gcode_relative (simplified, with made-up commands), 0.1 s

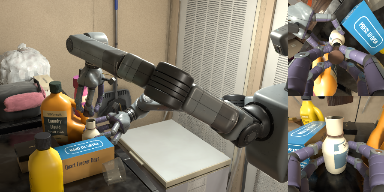R 512 570 1374, -17 95 -26, 99 17 0, 59, tips 23 -41 175, 22 38 175, -22 37 175, -22 -41 175. L 516 583 1506, 10 8 -99, -65 76 0, 15, tips 22 17 175, 22 -18 175, -22 -18 175, -22 17 175. Camera -562 994 2014, 79 -49 -37, -51 -86 3

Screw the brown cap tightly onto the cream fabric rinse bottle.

T1 G91 G1 X0.0 Y0.0 Z0.0 A0.0 B0.0 C0.0 S44.6
T2 G91 G1 X-4.9 Y-2.2 Z-5.5 A0.0 B0.0 C0.0 S0.4
T2 M100 (middle) 0.0 1.1 -0.1
T2 M100 (ring) 0.0 -0.9 0.0
